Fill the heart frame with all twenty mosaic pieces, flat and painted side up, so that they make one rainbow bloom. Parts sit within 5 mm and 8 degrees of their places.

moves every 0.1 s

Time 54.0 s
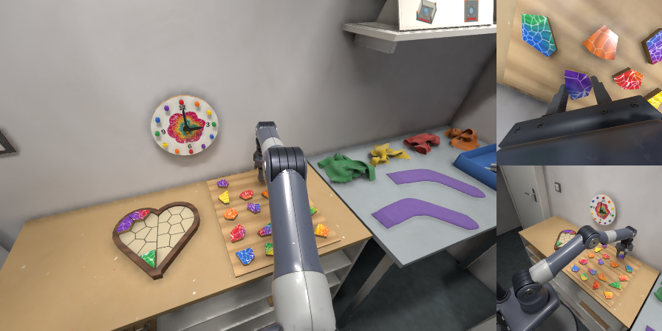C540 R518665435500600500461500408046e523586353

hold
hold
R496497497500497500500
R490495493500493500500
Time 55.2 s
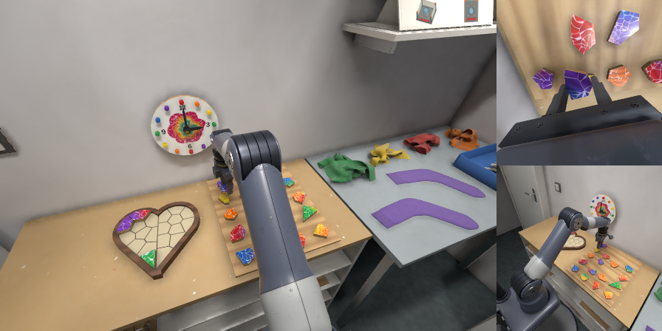C540 R480661412500600501550500413046e504567338

R444499466499461501500
R446499467500462501500
R445499466500460501500
R445499466500461500500
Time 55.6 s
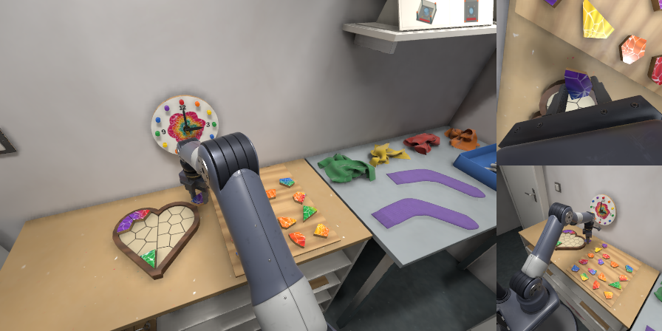C540 R452661395500600500594500465046e493565331

R446499467500462500500
R446499467499461501500
R445499467499461501500
R446499467500462500500
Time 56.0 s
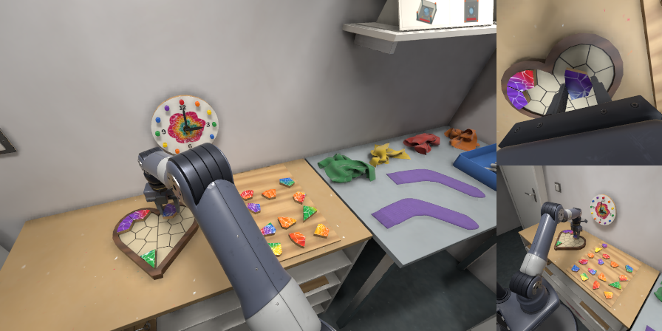C540 R427661380500600500597500523046e481567324

R447499468500462500500
R451500470500464501500
R456501473500467501500
R463503477500471501500
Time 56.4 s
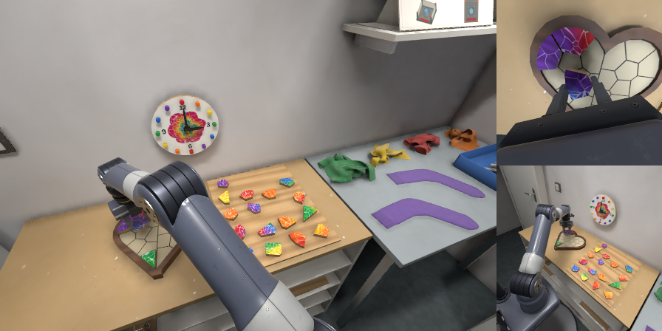C540 R406661367500600501572499569046e469572318

R471505482499477500500
R479506487500484500500
R488505492500490501500
R494502495500495501500
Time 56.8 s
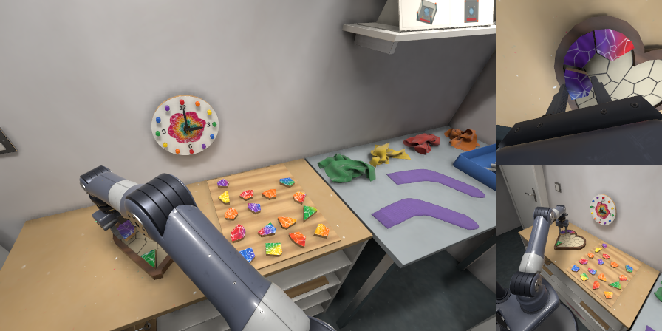C540 R398664362500600500555500583046e463578316

R498500498500498500500
hold
hold
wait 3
R502498500
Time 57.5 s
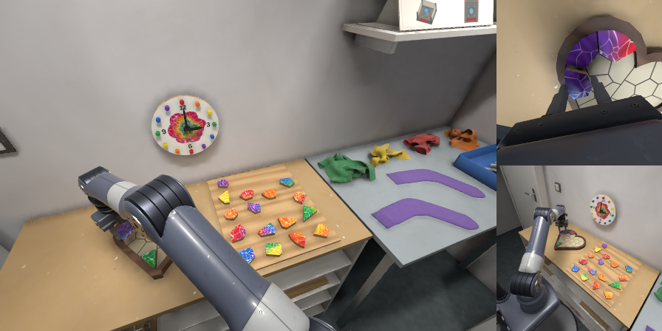C540 R397664362500600500554500584046e463579316

R503498500
hold
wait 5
R500500499
hold
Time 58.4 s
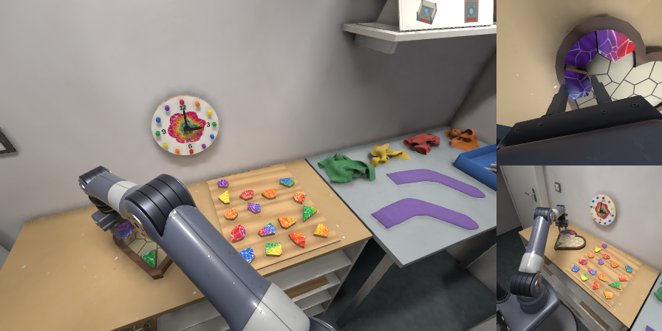C540 R398664362500600500555500584046e463579316

R500502499
R500504500
R501506500
R501508499
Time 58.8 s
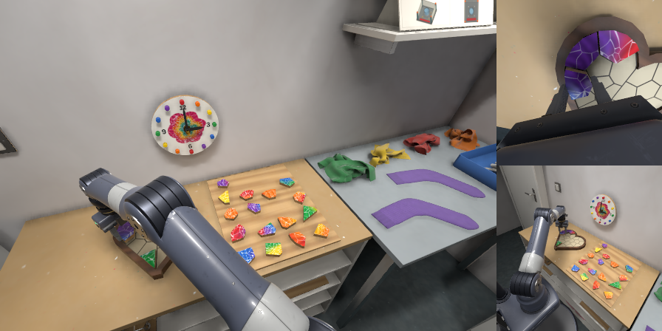C540 R397666362500600500555500584046e462580316

R501507499
R501506499
R501503500
R500502500
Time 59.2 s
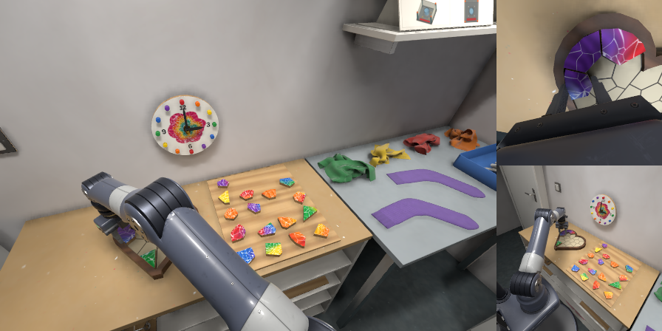C540 R397669362500600500555500584046e462581316

R498500500
R498500499
hold
hold
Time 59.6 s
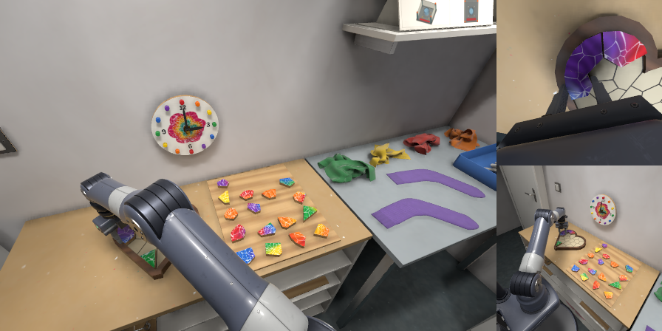C540 R396669362500600500555500584046e461582316

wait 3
R501500499500500500510
R501500499500500500507
hold
hold
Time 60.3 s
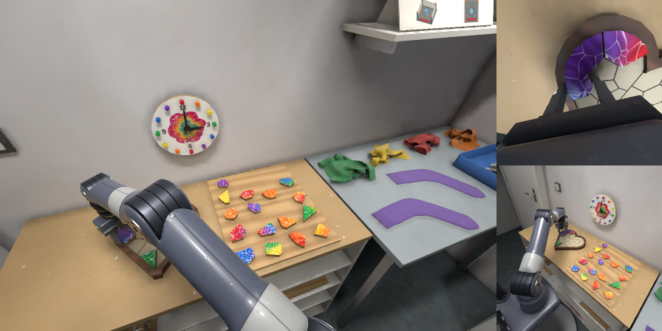C540 R396670362500600500555499584053e461582316

R501497500
R501495500500500501500
R502491500
R503486501501500502500
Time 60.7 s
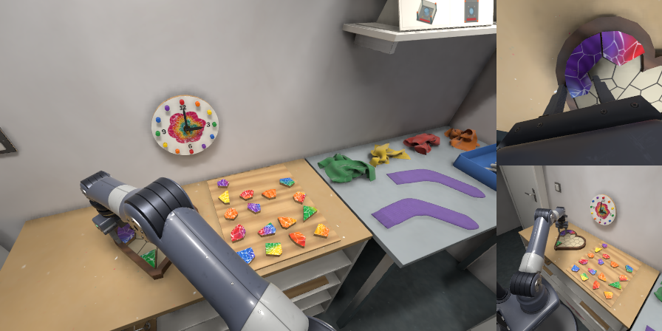C540 R397667362499600501555500584053e462581316

R508483506502502503515
R516484514502505503500
R527489523503508504500
R536495530503510504500
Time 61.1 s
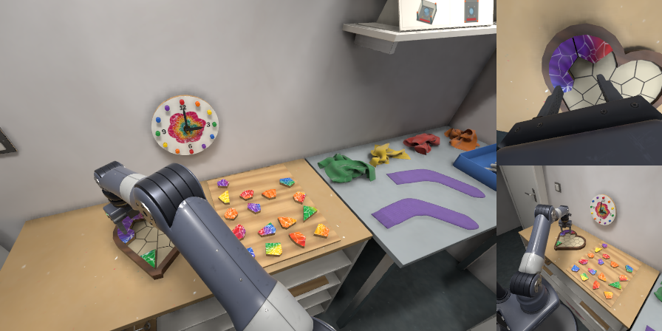C540 R405662370494600505562500579068e468573317

R542498535504512504500
R546499539504514505500
R548498540504514505500
R547499539505513503500
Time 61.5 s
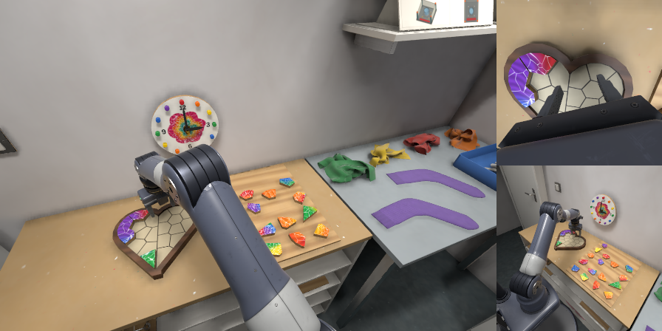C540 R422662385489599511575501566068e479567323

R548499540505514502500
R548499540504514502500
R549499540503514502500
R549499540502514501500
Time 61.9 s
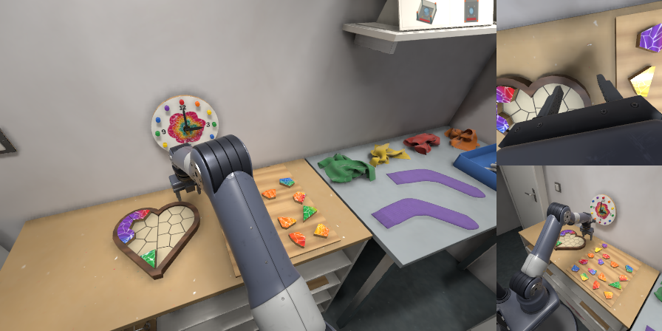C540 R445662406489598519588500547068e490565330

R546499538501513500500
R545500537500513500500
R542500534500512500500
R536501528501511500500
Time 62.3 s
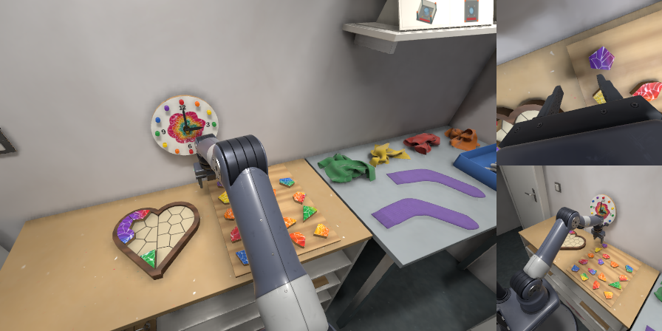C540 R462662420492598521595501531068e498570338

R530503523501509500500
R522505518500507500500
R515505512500505500500
R509503506
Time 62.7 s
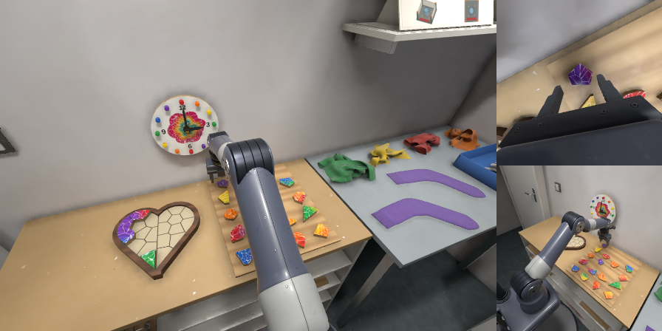C540 R473665429495597522598501520068e502575342

R504500502
hold
hold
hold
R500500499500501500500
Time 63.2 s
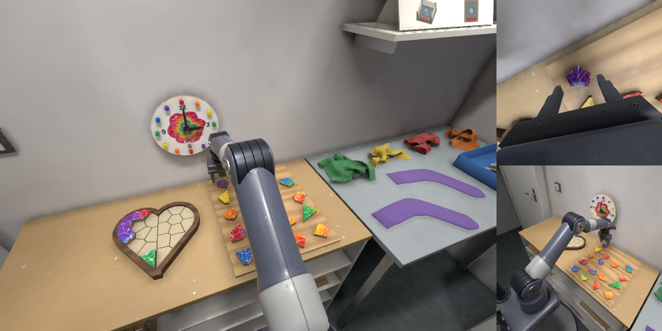C540 R473665429495597522598501520068e502575343

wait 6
R500499499
hold
hold
hold
R501500499500498500500
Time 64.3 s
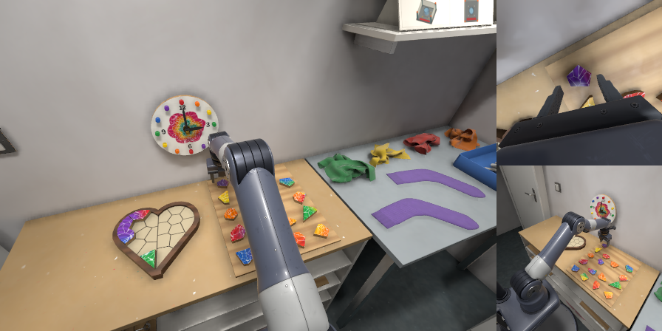C540 R473665429495597522598501519068e502575343

R501501500500497500500
R501504501500496500500
R501506501500496500500
R501508500501497500500
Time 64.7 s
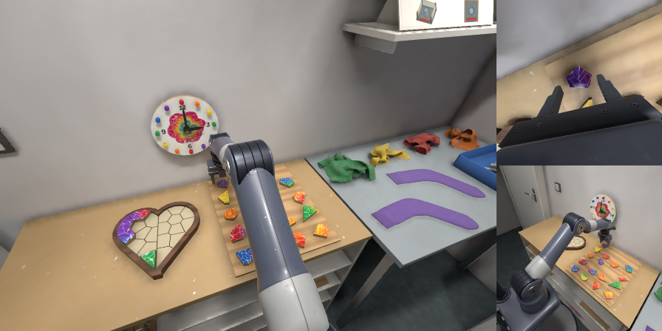C540 R473667430494598521597500524068e502576344

R501509499
R501509499
R501507500
R501504500
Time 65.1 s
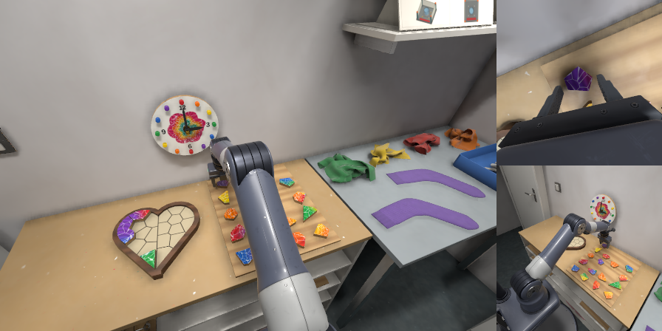C540 R473670430494597522597500526068e502578345

R500502500500500500500
R500500499
hold
R501499499500500500460
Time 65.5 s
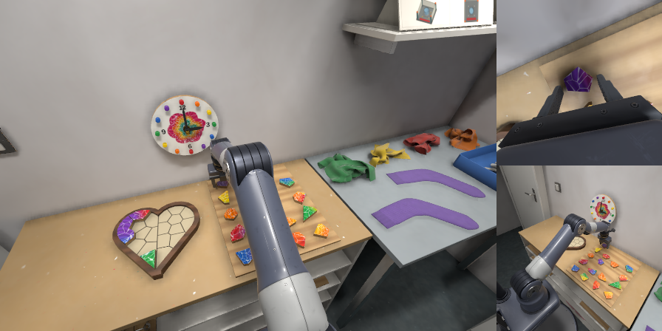C540 R473672430494597522597500526068e502578345

R501499500500500500460
R501499500500500500460
R501499499500500500460
R500499499500500500490
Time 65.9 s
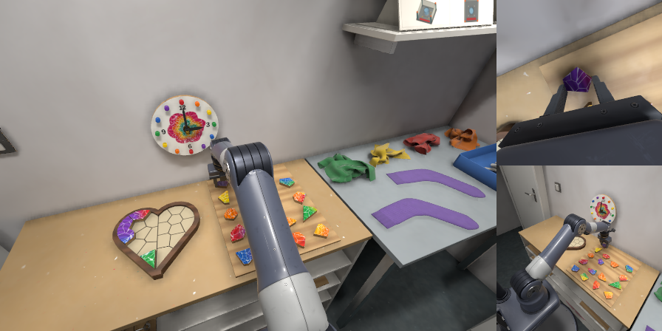C540 R473672430494597522597500526051e502578345

R500499499500500500490
R501499499500500500490
R501498499
R501495500
R500491500
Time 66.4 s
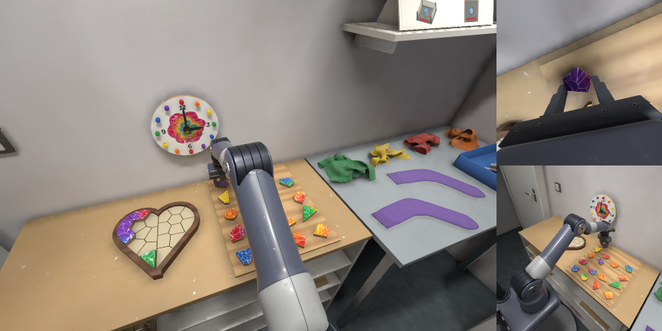C540 R473671430494597522597500526051e502578345

R500488499
R500487499
R501487499
R501490499
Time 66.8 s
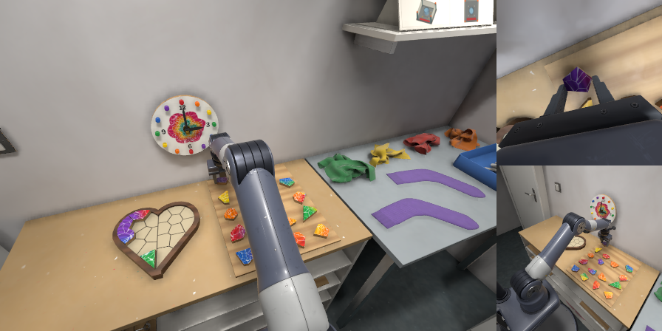C540 R473666430494597522597500526051e502576343

R501494499
hold
hold
hold
R497497497500499500500
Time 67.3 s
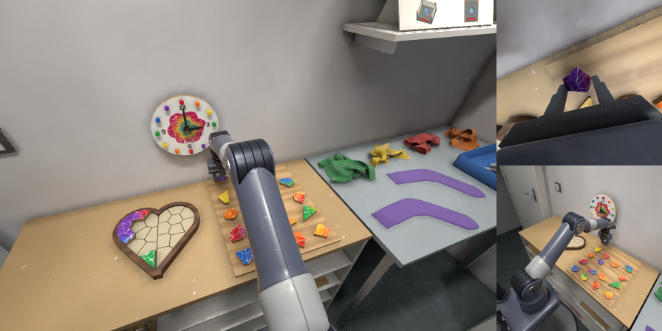C540 R473664430494597522597500526051e502575343

R492495493500497500500
R483491485500493500500
R474490477500490500500
R464491470500487500500
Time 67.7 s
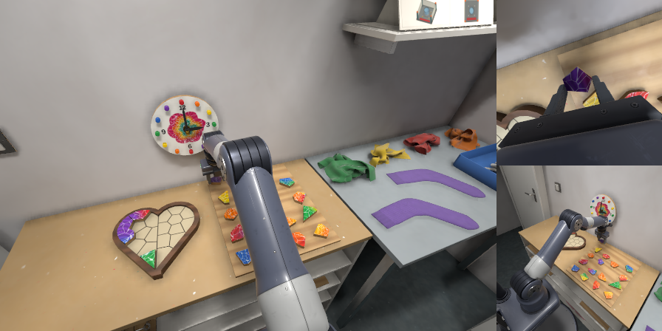C540 R466661424492597521594500535051e500571339

R458495465500485500500
R454497462500483500500
R453498461500483501500
R454499462499484501500
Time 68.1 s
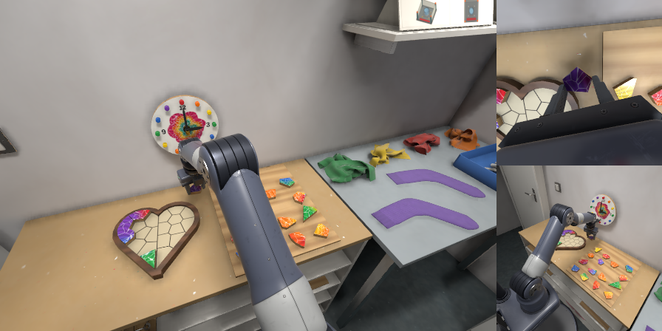C540 R446660408488597519582499557051e492566331

R455499463499483500500
R454499463500483500500
R454499462500483500500
R456499463500484501500
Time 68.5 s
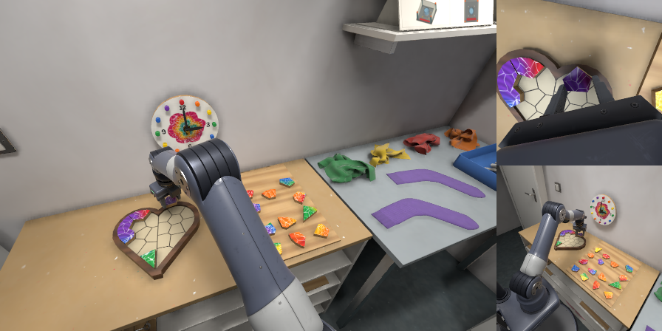C540 R425660391484598515565499576051e483565324

R459500465500484501500
R464501469500486500500
R469503474499488500500
R476505480499490501500
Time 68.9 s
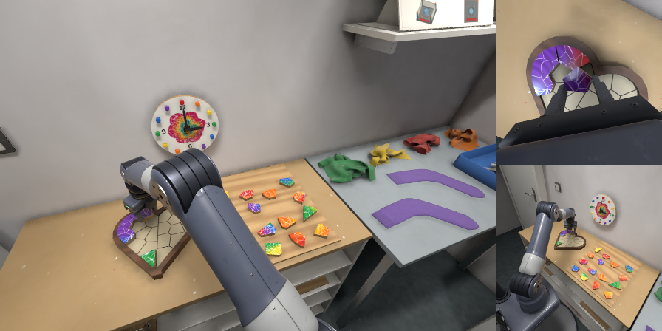C540 R409661378481598511548500588051e475567319

R483506485500493501500
R491504491500496500500
R496502495500498500500
hold
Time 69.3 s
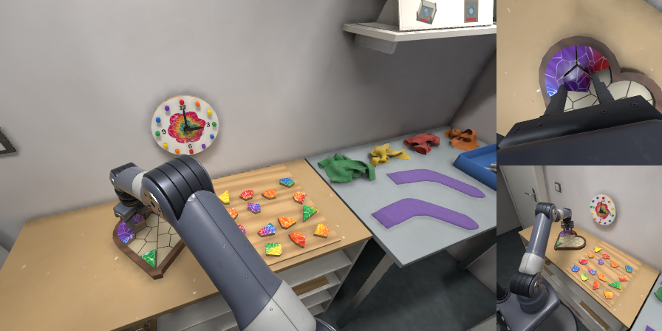C540 R403663373480598509541500591051e472569318

hold
R501499500
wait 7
R502498500
hold
hold
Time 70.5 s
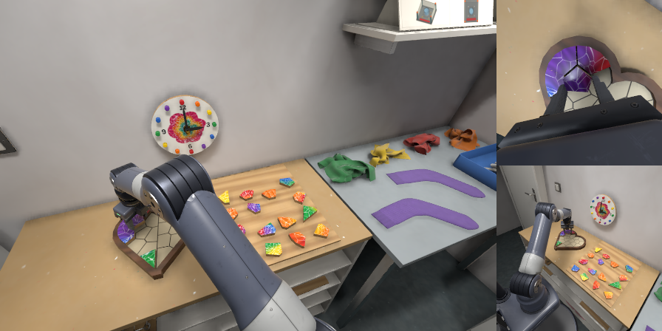C540 R403663373480598509541500591051e472569318

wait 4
R501499500
R501500500
R501502500
R501503500
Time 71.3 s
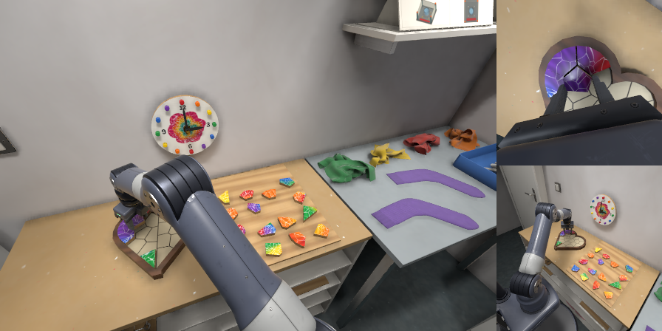C540 R403664373480598509541500591051e472569318

R501504499
R501505499
R501504499
R501503499500499501500
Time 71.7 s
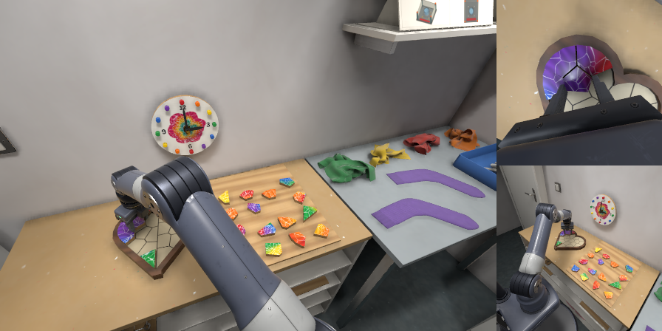C540 R403666373480598509541500591051e471570319

R500501499
R499500499
R499499499
R500499499
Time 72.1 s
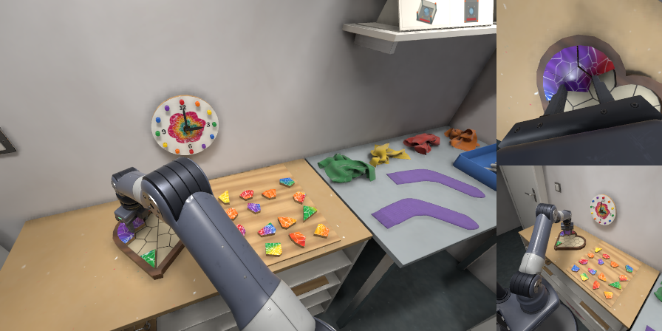C540 R402667373479597509540500592051e471571319

hold
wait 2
R501499499500500500510
R501499499500500500507
hold
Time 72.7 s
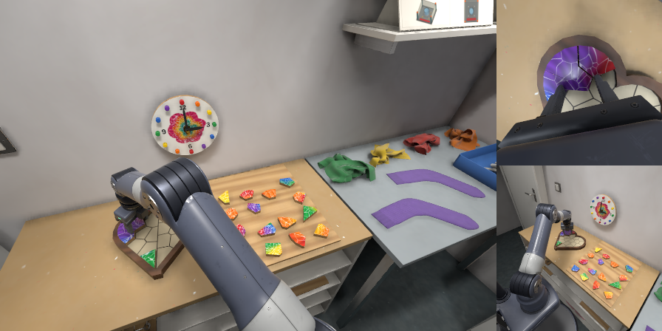C540 R402667373479597509540500592058e471571319

hold
R501497500
R501495500
R503492500500500499500
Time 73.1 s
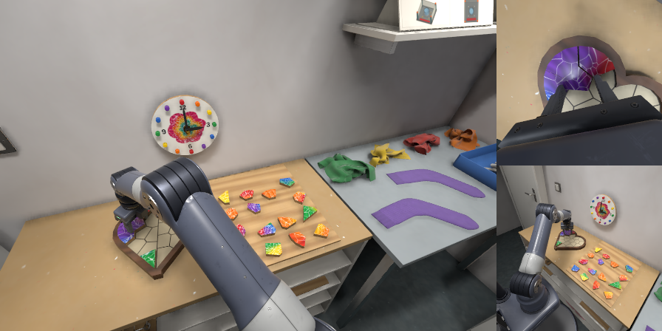C540 R402667373479597509540500592058e471571319

R505489499499499498500
R513489498499495497507
R525492497499490496500
R539494496498484495500
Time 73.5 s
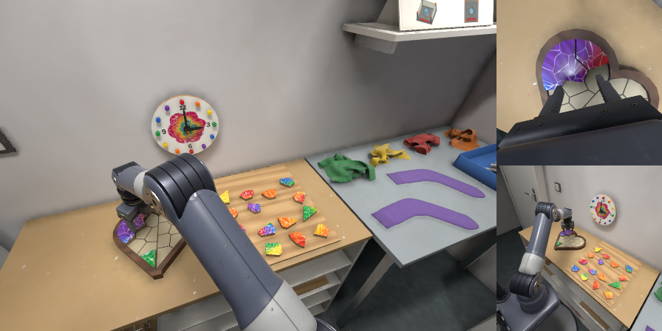C540 R408663372483598506533500594065e474567318

R551497495498478494500
R559499495499475493500
R562499494500474493500
R565498494500473493500
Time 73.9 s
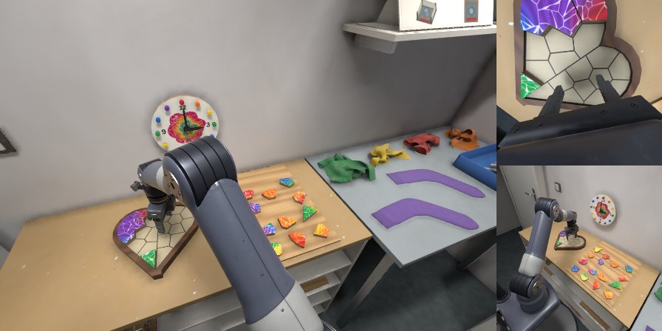C540 R432663370492600501497499600065e484558318

R565499495500473494500
R565499495500472496500
R562499495501473497500
R561499496501474498500
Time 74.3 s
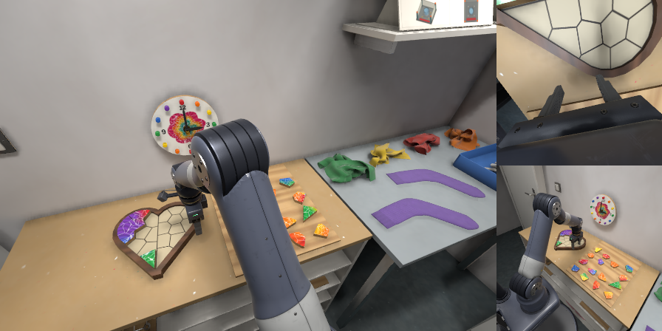C540 R460662369498600500457499590065e497549316

R560499496500474499500
R554500496500475499500
R547502496500478499500
R539503497500482500500
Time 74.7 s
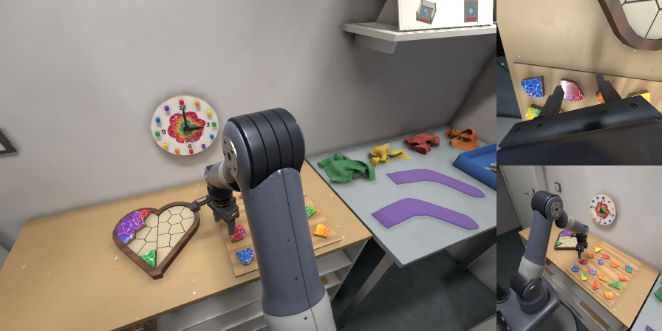C540 R481663368500600500430500571065e508544314

R529504498500486500500
R519505498500491500500
R511504499500495500500
R506501500501497499500
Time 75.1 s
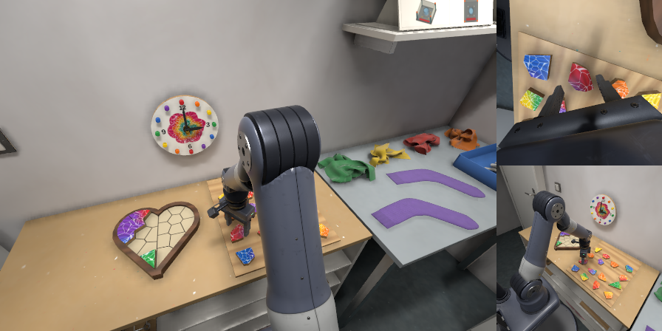C540 R493665367499600500418499557065e512544314

hold
R500500499500500500500
R500500499
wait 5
R500500500
hold
hold
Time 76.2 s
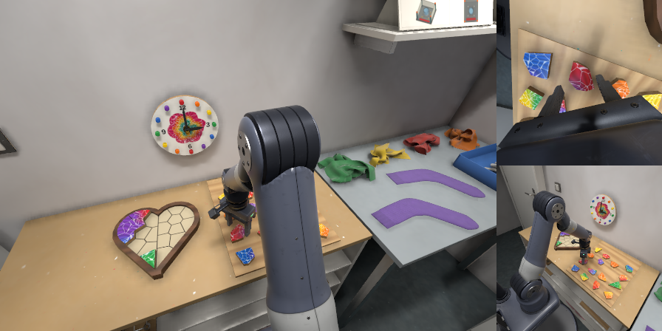C540 R493665367500600500417500556065e512544314

hold
R500500499
R500502500
R499504500
R499507500
R500509500
